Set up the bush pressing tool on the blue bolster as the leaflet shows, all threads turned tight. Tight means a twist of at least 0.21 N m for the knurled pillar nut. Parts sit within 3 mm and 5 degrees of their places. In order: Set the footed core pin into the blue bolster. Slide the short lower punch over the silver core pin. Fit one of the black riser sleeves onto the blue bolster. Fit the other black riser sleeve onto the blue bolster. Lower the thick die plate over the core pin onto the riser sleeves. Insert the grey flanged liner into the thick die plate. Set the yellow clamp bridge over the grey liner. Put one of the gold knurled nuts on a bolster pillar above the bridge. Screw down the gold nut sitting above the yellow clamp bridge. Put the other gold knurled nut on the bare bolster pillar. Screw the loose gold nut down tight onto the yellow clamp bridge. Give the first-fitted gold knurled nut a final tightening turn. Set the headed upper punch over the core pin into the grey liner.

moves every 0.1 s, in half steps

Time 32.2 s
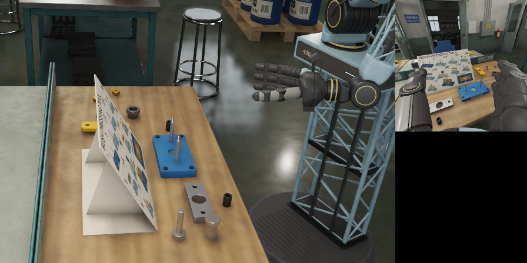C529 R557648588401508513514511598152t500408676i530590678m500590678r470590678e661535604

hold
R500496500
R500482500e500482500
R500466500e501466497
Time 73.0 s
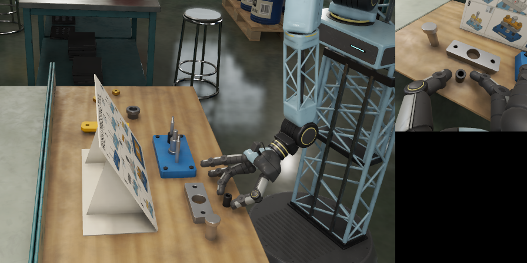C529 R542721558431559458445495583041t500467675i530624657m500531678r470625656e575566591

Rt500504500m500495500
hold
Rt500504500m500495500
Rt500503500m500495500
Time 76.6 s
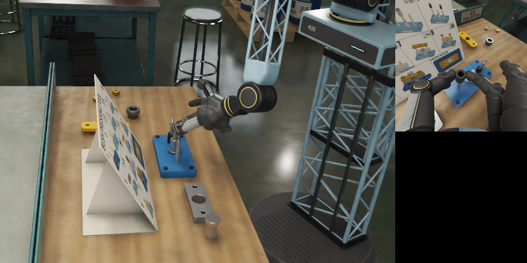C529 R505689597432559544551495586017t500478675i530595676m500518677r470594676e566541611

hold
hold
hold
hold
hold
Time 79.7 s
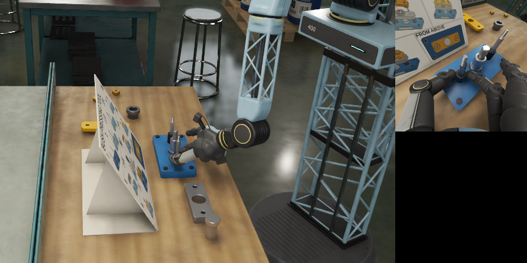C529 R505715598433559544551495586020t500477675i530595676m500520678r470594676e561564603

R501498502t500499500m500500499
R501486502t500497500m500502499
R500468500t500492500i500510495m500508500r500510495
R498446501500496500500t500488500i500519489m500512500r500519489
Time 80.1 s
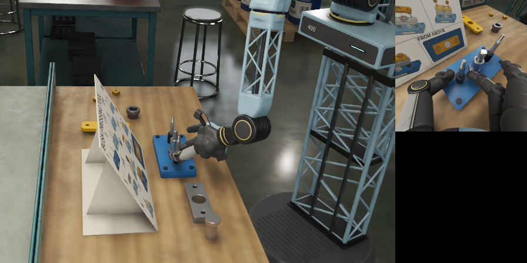C529 R505711598432559544551495586030t500471675i530600674m500525678r470599674e561562604

R498432501501492497500t500487500i500520488m500513500r500520488
R501436502504480495500t500488500i500518488m500512500r500519487
R503448501507470492500t500488500i500511492m500512500r500513491
R503458498509464491500t500488500i500508494m500512500r500508494
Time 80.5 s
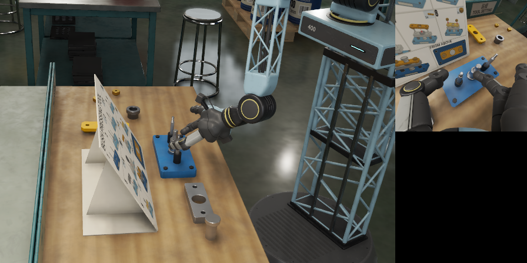C529 R505698598429561534536490593060t500457675i530621660m500540678r470622659e564548608

R503458496508464489500r500504497
R505460493508464489500t500496500i500503498
R507460487508464489500
R509466479509464491500r500501499
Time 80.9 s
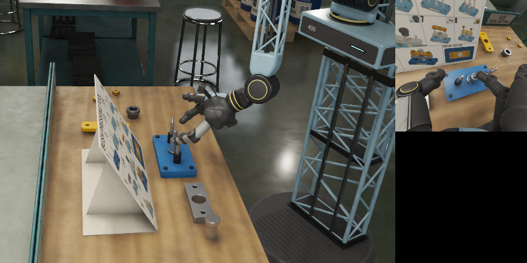C529 R506690595426565519509482598072t500451675i530623658m500546678r470624657e567536614

R509472475508464489500i500501499
R510480469506464490500i500502498
R512488468506464490500
R515496464508464489500
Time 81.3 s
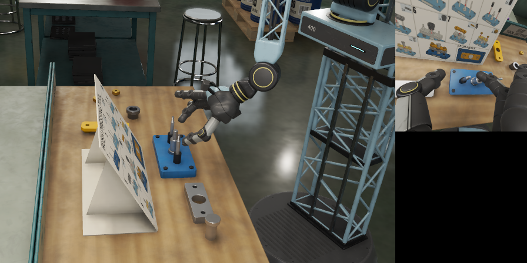C529 R509687588428570503482477596072t500451675i530623659m500546678r470625657e569529618

R514504463508464489500
R512508464506464490500
R511512466506464490500
R512514468506464490500
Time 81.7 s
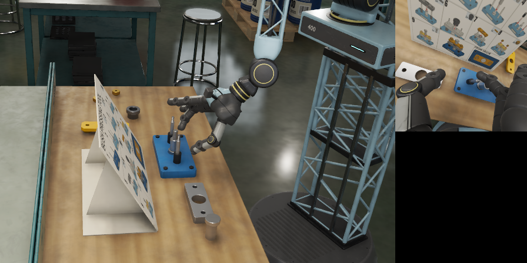C529 R512689580435575489456474586072t500451675i530623659m500546678r470625657e569527620

R512516468508464489500
R510518469508464489500
R509518467506464490500
R509518467506464490500
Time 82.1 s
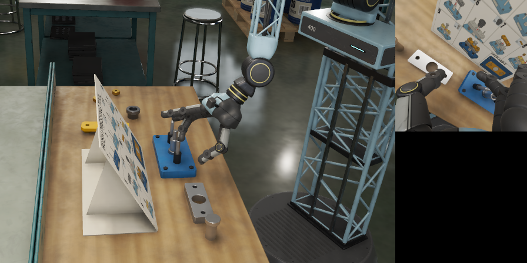C529 R514693573445580478434474570072t500451675i530623659m500546678r470625657e566528622

R509516467508464489500
R509516467507464487500
R509518467507464487500i500503497
R509518467506464490500
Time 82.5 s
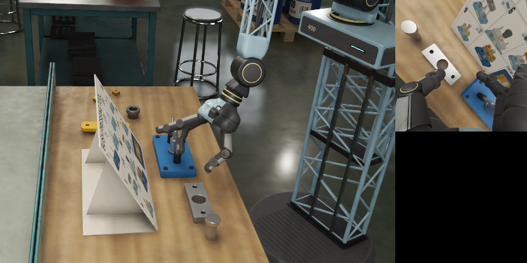C529 R517697566458586470416476549072t500452675i530623659m500546678r470625657e563529624

R511518466506462490500
R509520467506464490500
R507524471507464487500
R508528473507464487500
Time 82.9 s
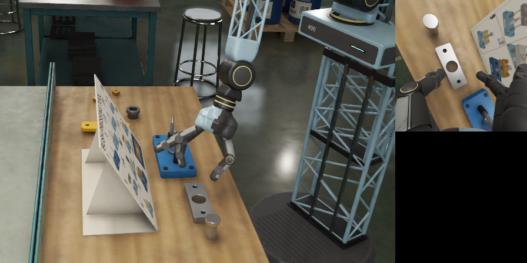C529 R519701560471590466406480527072t500451675i530622659m500546678r470625657e559533625

R505530476508464489500
R503532480506464490500
R502536483506464490500
R500538488506466490500
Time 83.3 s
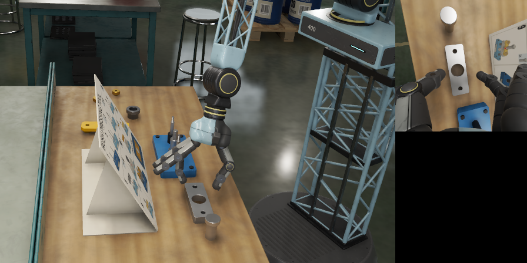C529 R520709555489593466401488497072t500451675i530622659m500546678r470625657e553541626

R501536493506468490500
R501530497504476491500
R497522499502486495500
R500514500501492497500
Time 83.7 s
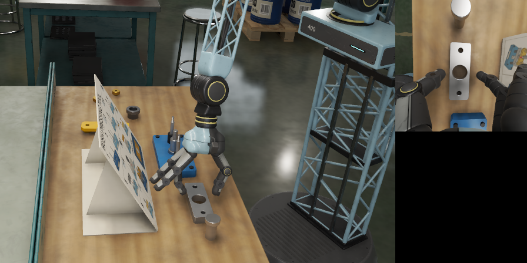C529 R520715555499595468402493481072t500452675i530622659m500546678r470625657e547548627

R500506500
hold
R500502500
hold
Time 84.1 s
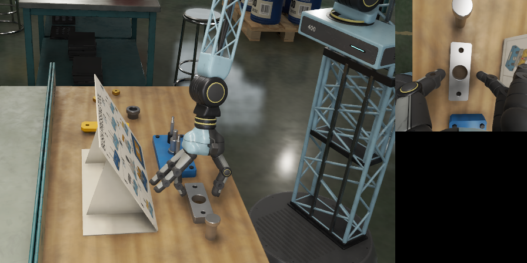C529 R520716555500595468402493480072t500452675i530622659m500546678r470625657e547550627

hold
hold
R501514502
R501530502
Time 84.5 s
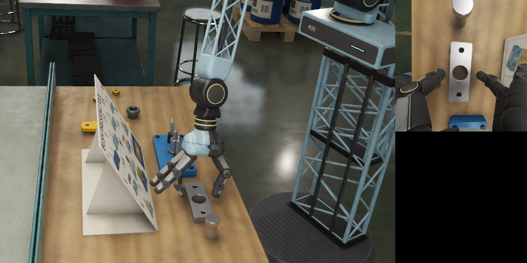C529 R521718555500595468402493480072t500452675i530622659m500546678r470625657e546550627

R500534500
R499524498501500502500
R500514500
R503508501
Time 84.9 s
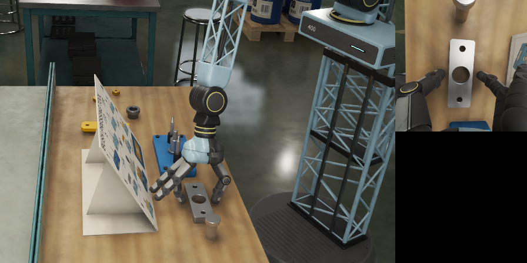C529 R521723554499595469402493480072t500452675i530622659m500546678r470625657e545555625

R500504500
Rt500500501
hold
hold
Rt500503500i500502498m500497500
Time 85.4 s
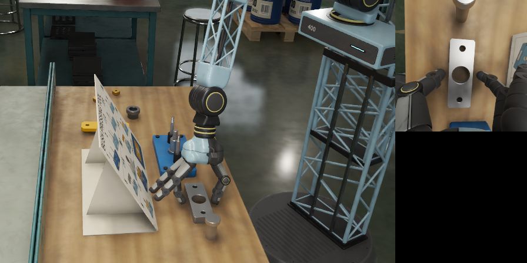C529 R520723555500595469402493480072t500452676i530622659m500546678r470625657e545555625

Rt500505500m500495500
R500502500
Rt500505500i500503497m500495500
Rt500505500m500495500
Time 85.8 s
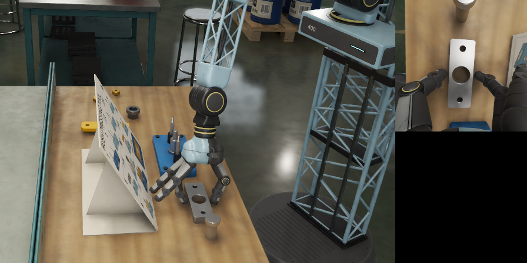C529 R521723555500595469402493480063t500455676i530621660m500541678r470625657e545555625

Rt500505500
Rt500505500m500495500
Rt500505500m500496500
Rt500505500m500496500
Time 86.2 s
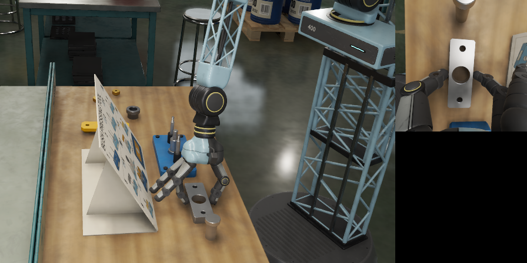C529 R521723555500595469402493480055t500459676i530621660m500537678r470625657e545555625

Rt500505500m500501500
Rt500505500
Rt500509498i500502498m500486497r500498502
Rt500518495i500499501m500471492r500494505
Rt500525492i500495504m500461486r500493506
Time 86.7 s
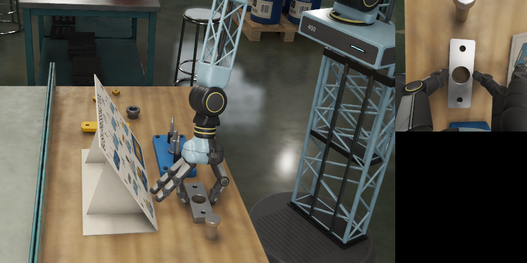C529 R521723555500595469402493480050t500462676i530619662m500535678r470621660e545555625

R500494500i500493505r500493506
R500480500t500526492i500492506m500462486r500492506
R500452500i500492505r500492506
R500418500i500492505r500492506
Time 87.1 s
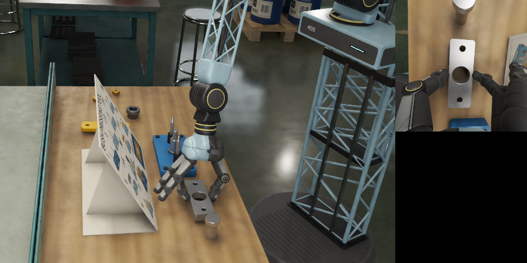C529 R521718554500595469402493480049t500462675i530609669m500535678r470612667e546552626

R499386503i500493504r500492505
R498378505i500493504r500495503
R494382517i500493504
R489394538i500494503r500496502
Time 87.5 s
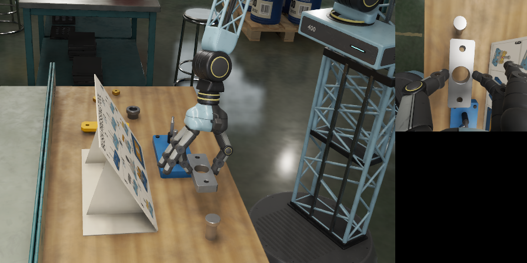C529 R520698556499595469402492480049t500462675i530602673m500535678r470606671e553535631

R478412563
R473440586i500497501r500495502
R468466603i500497501r500496502
R465482609i500497501r500495502
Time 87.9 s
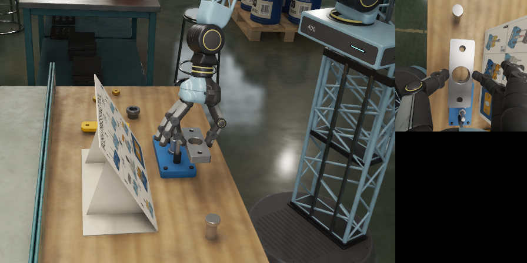C529 R514685575499595469402492480049t500462675i530596676m500535678r470600674e553524645

R464486607r500495502
R466490608
R468490607
R465488606
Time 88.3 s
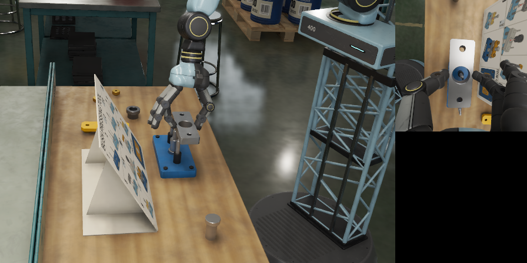C529 R507685597499595469402492480049t500462675i530595676m500535678r470596676e548521663

R466492604
R469500595
R478510572
R490518535500502500500
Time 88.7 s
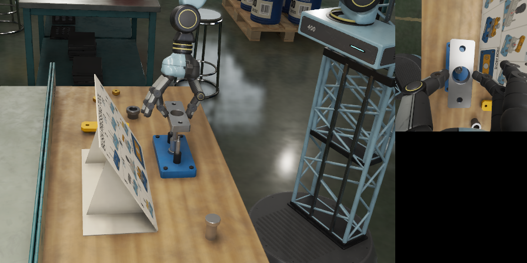C529 R501687614499595468402493480049t500462675i530595676m500535678r470596676e544522678

R499518507
R503512498
R503502501
R501494502500500500500
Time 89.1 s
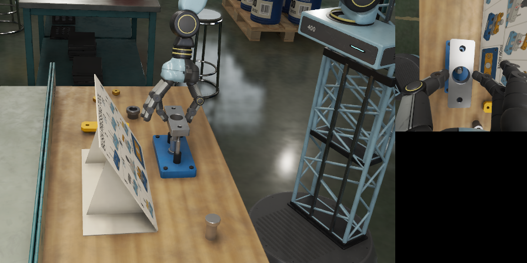C529 R501690614499595469402493481049t500462675i530595676m500535678r470596676e542525678

R501492502
hold
hold
hold
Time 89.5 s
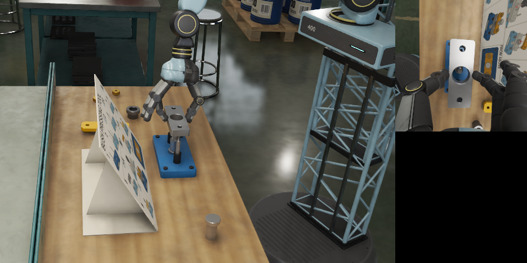C529 R501690614499595469402493481049t500462675i530595676m500535678r470596676e542525678

hold
hold
R501490502
hold
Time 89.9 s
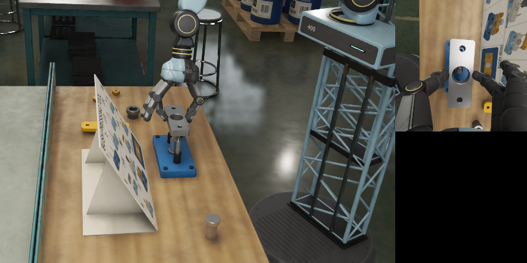C529 R501690614499595469402493481049t500462675i530595676m500535678r470596676e542525678

hold
hold
R502498499
R502506499
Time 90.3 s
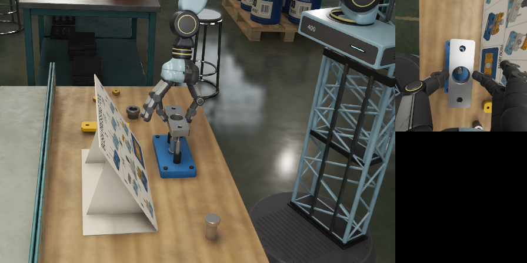C529 R501691614499595469402493481049t500462675i530595676m500535678r470596676e541525678

R503510501
R501512502
R501512502
R501514502
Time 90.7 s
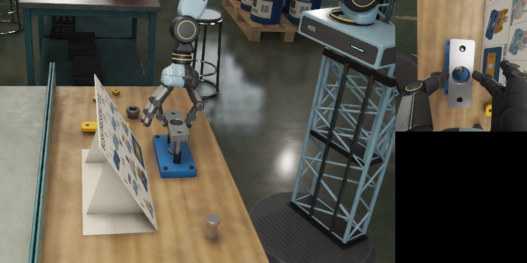C529 R501695614499595469402493481049t500462675i530595676m500535678r470596676e539528677

R501512502
R501514502
R501518502
R503524501
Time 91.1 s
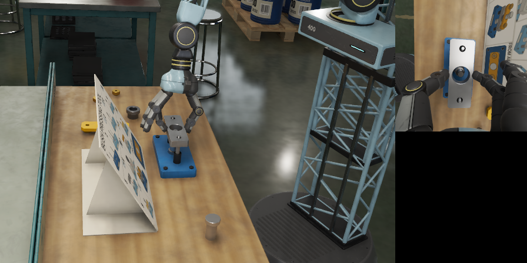C529 R501700614499595469402493481049t500462675i530595676m500535678r470596676e537532677

R501530502
R503532501
R501522502
R501508502
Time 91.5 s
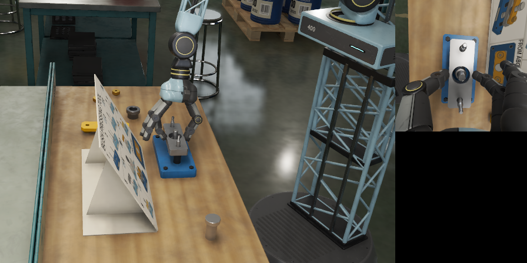C529 R501707614500595469402493481049t500462675i530595676m500535678r470596676e533538677

R501498502
hold
hold
hold
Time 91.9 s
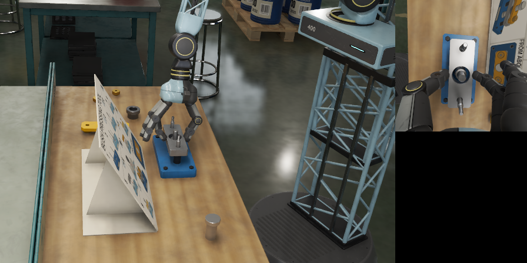C529 R501708614499595469402493481049t500462675i530595676m500535678r470596676e533538677

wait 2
R502500499t500513497m500480494
Rt500501500m500499500
Rt500499500m500501500
Rt500499500
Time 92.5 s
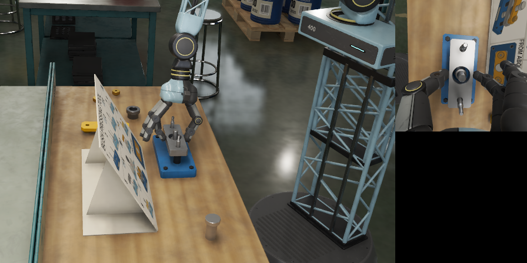C529 R501708614499595469402493481054t500460676i530595676m500538678r470596676e533538676

Rt500499500
R500498500t500499500m500500499
R500482500t500495500i500502499m500504500r500502499
R501460502498502501500t500491500i500515492m500509500r500514492
R498434508492510502500i500520489r500517491
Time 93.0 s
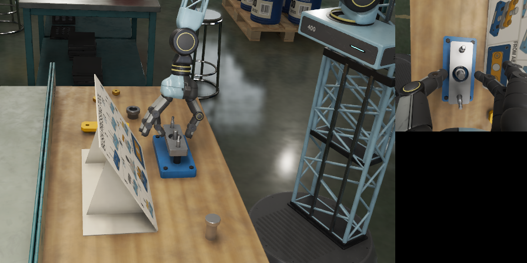C529 R501702614498595468402492482065t500455676i530603672m500543678r470603672e535535677

R493420520488520502500t500496500i500520488m500504500r500516490
R483428539484526504500i500515489r500514490
R475446553484526504500i500510492r500512491
R469466563484526504500r500509493
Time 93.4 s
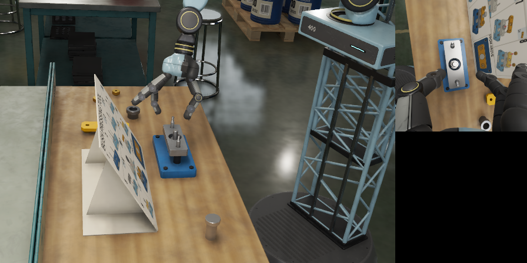C529 R497689622489591459401488501070t500453676i530621661m500545678r470622660e539527695

R466482570484526504500i500505496r500505496
R467494571484526504500
R465498572484524504500
R465498572484524504500i500502498
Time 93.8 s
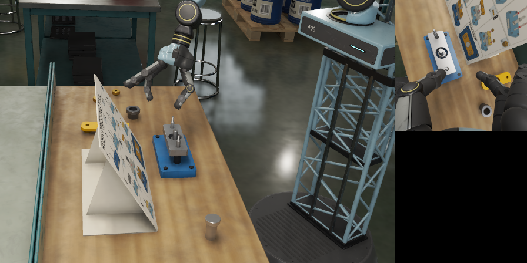C529 R489687636478585453403486520070t500453676i530623659m500545678r470625657e540531719

R462498576484526504500
R461498581481528504500
R458500585481530504500e529556630
R455500592481532506500i500503497e537560628
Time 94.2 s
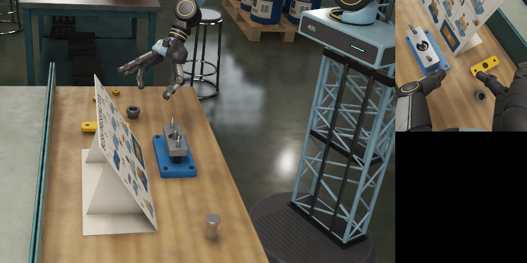C529 R480686654466579449410488541070t500453676i530623659m500545678r470625657e544540746

R455502592479534507500e544570629
R454512594479534507500e547590629
R455526592481534506500e548604622
R460550580481536506500e541620606
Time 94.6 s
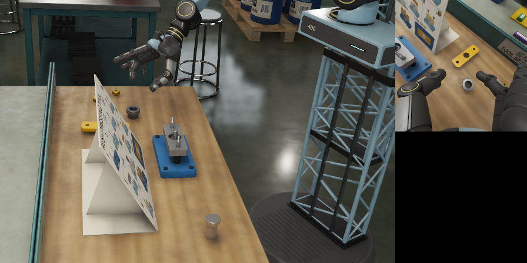C529 R470690673450570449423492564070t500453676i530622659m500545678r470625657e553557771

R470572565479536507500e531632584
R480588543479534507500e512634555
R489594525482532508500e502626533
R498580508489522504500e497598515
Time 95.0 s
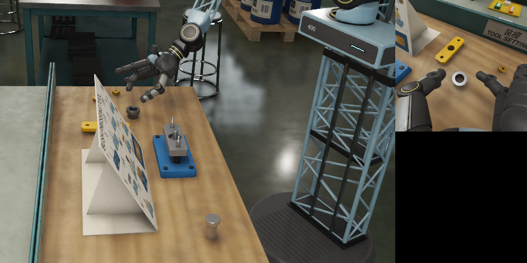C529 R466708681436561453440499580070t500453676i530622659m500545678r470625657e556583783

R503554501495512503500e496564505
R502528499
R503518496498502501500
R501508497
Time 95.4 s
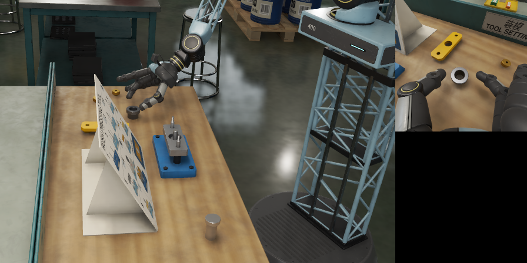C529 R466713681434559454443500582070t500453676i530622659m500545678r470625657e556593784

hold
hold
hold
hold
R495508496i500502498
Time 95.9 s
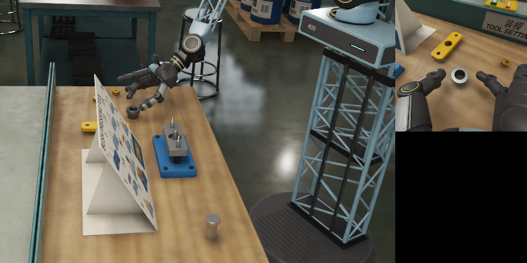C529 R466713681434559454443500582070t500453676i530622659m500545678r470625657e556593784

R490518490502500499500t500504500i500501499m500493500r500499501
R489526488t500501500i500503498m500499500r500500499
R492526493t500504500i500503498m500494500r500499500
R498522497t500500501i500503497m500501500r500501499
